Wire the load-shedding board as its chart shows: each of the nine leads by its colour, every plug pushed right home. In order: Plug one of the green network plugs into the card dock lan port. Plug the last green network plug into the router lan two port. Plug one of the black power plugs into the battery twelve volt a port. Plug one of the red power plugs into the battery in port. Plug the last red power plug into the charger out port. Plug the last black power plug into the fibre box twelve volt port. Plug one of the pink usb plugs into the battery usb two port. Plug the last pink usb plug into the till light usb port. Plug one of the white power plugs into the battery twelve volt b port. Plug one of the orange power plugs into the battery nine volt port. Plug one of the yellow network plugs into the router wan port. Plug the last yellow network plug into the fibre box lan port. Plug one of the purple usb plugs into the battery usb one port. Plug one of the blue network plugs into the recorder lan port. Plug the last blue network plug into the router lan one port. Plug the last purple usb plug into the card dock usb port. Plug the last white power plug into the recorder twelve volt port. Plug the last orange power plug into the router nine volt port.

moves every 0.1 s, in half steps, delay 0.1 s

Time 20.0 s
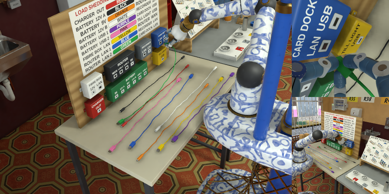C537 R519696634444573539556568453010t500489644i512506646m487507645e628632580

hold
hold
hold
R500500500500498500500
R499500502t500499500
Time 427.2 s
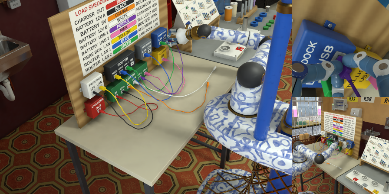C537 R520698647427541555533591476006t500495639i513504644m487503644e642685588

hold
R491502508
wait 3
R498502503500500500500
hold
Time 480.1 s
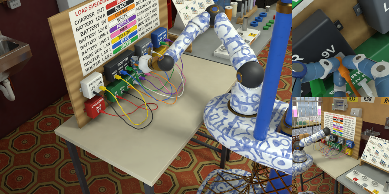C537 R474697584438538569558581508006t500490643i511506646m490505645e572639585

hold
R496500502t500511494m522489485
R491500506t500505497i484492490m515493491
R488498509t500496501i498499497m501500498
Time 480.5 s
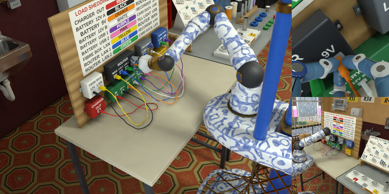C537 R474697584438537569558581508006t500490643i511506646m490505645e572639585

R488498509502500501500t500489503i507504500m492505501
Rt500488504i508504501m491505501
Rt500486505i508505502m491505502
R495500504t500484506i504503501m493504501
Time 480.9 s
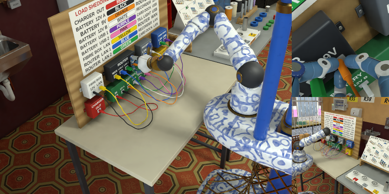C537 R473697584438537569557581508014t500489642i515509645m485508646e572639585

Rt500483507i501501501m496503501
Rt500481507
R495498504t500479507i499499500
R496498502t500478507
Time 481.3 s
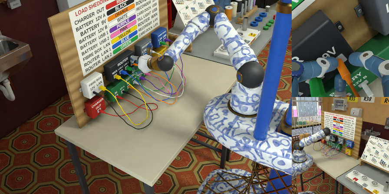C537 R474697584438537569557581508023t500488643i519511647m479512647e572639585

R496498502t500477508m501500500
R496498502t500477508m501499500
R496498502t500477507m502499500
R496496502t500477507m502499500
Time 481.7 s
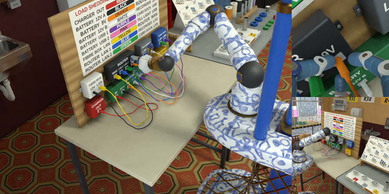C537 R474697584438537569557581508025t500483645i518511647m480512647e572639585

R496496502t500477506m502499500
R497496500
R500496500t500479505
R507494498t500482504
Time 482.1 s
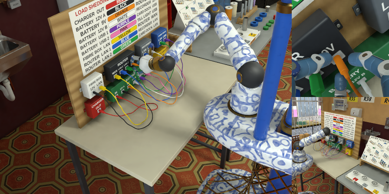C537 R475697583438537569557582508027t500477647i518511647m482511647e573639584

R517488491t500485503
R531482483497502498500t500491502
R544476476486508492500t500505499
R556472473477514487500t500515497e538472494
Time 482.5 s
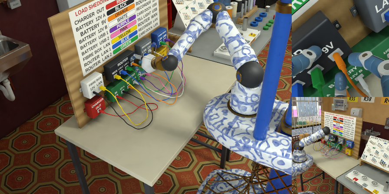C537 R479695581438538569558581507038t500461651i518511647m482511647e575636584

R565472474465520483500t500516496e545476497
R574472479456526482500t500511497e551480499
R586476490457532484500e558486504
R594482502460534487500e565498507
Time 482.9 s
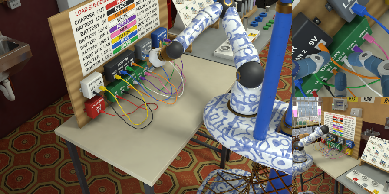C537 R494690575453560565565573480027t500477647i518510647m482511647e585630583

R601490517463536489500t500501500e576506510
R607496529468538493500e584514512
R607504541474538495500e593522511
R607508551478536496500e599528505
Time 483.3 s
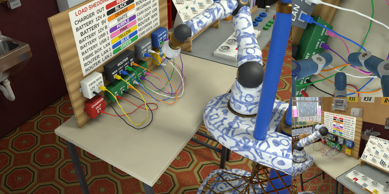C537 R516688578473579555559559445026t500479647i518510647m482511647e603632586

R603512556480532497500e600534501
R596514559484528498500e596536496
R588516560488524499500e589536490
R577516557491522498500e575534487
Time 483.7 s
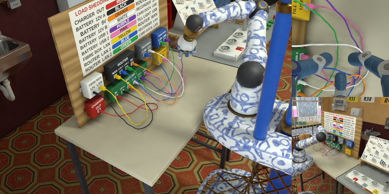C537 R539690589486587547544548424026t500479647i518510647m482511647e625639586

R564514551493516500500
R551512542496512499500
R537508531498510499500
R521506519
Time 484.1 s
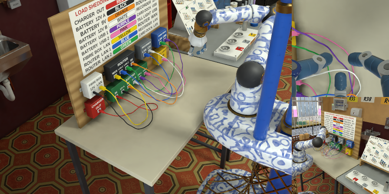C537 R553694600491590543534544417026t500479647i518510647m482511647e639646583

R510504507
hold
hold
hold
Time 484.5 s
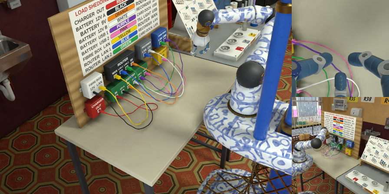C537 R556695603493590543532543416026t500479647i518510647m482511647e642647582

hold
hold
hold
hold
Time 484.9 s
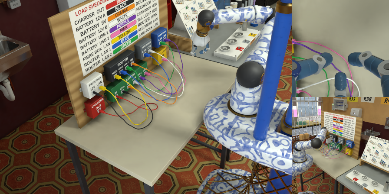C537 R556695603493590544532544416026t500479647i518510647m482511647e642647582

hold
hold
hold
hold
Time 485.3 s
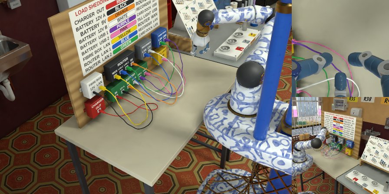C537 R556695603493590544532544416026t500479647i518510647m482511647e642647582

done
